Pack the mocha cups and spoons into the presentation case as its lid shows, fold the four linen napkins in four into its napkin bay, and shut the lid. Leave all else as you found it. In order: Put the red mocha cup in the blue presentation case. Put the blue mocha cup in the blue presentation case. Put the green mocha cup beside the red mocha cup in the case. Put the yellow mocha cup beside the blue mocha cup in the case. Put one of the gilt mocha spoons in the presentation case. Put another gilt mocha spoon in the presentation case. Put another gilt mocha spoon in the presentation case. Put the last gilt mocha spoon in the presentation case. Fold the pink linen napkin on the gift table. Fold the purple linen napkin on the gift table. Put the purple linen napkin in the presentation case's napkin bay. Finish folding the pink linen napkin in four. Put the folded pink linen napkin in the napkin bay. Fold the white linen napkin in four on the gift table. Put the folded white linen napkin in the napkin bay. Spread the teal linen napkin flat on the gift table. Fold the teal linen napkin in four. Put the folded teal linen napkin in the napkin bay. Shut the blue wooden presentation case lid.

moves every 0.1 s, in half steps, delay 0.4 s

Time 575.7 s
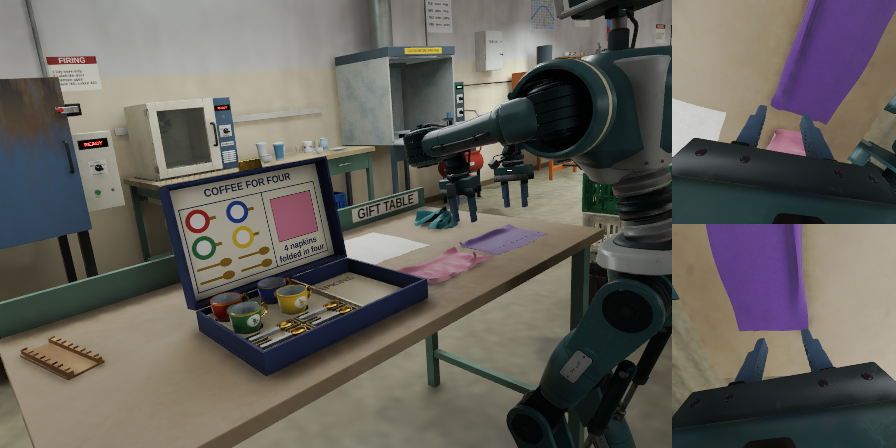C514 R637592632503599488429511570048e706512633 L590592604512599496571489431048e550527539

R512498457506468505500 L499498524503468510500
R507502460506468502500 L506500522501468506500
R501504461504468501500 L513504520499468502500
R496506462503466500500 L516504519497468500500
R493506462501466498500e473494510 L519506519497466500500
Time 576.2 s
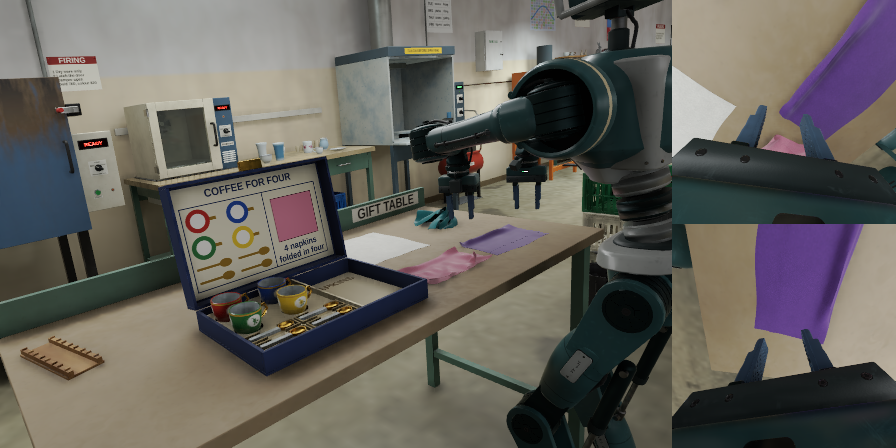C514 R641591620500600495411502546048e712512631 L588591611503600501589497454048e554525543

R493506462501466498500e471498509 L520504517497466500500
R492504464503468500500e474500508 L520506517497468500500
R492506464503468500500 L521506518497468500500
R492506467503466500500 L523506517499466502500
R488508469501466498500 L523506512499466502500
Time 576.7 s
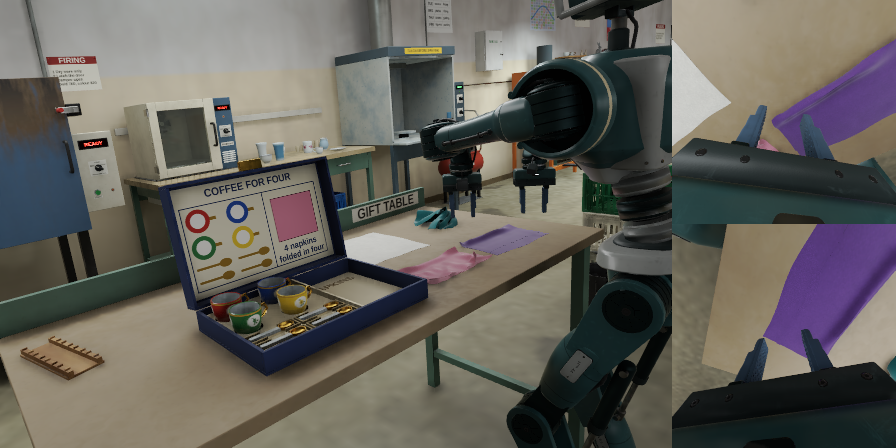C514 R642592610499600499402500517048e710512632 L592592616501600500599499483048e561526548

R485508474501466498500 L526508509498466499500
R481508479502468501500 L532510504498468499500
R479510482502468501500 L534510501500468500500
R475510484500466500500 L538510499500468500500
R473510485500466500500 L537512497500466500500
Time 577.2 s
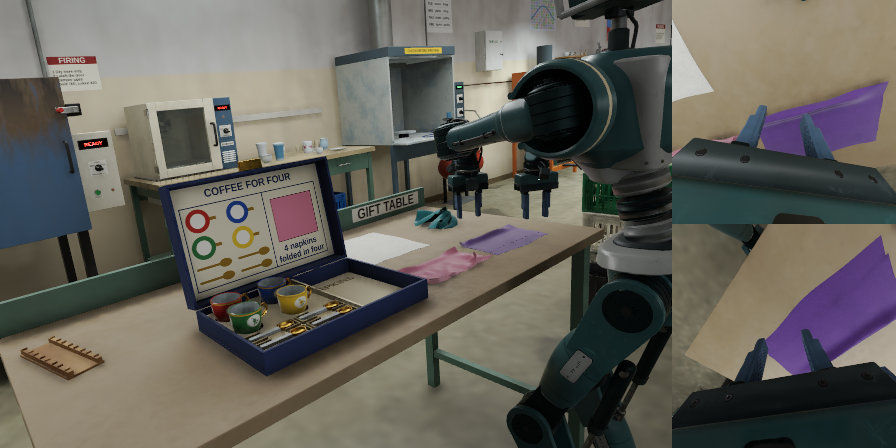C514 R639593601500600501401500486048e701513634 L597593620500600497599500514048e571527552

R476512489500468500500 L535512493500468500500
R478512493500470500500 L532512491500470500500
R482510497500478500500 L524510491500478500500
R488508499500486500500 L516508495500486500500
R496504499 L510504497500492500500
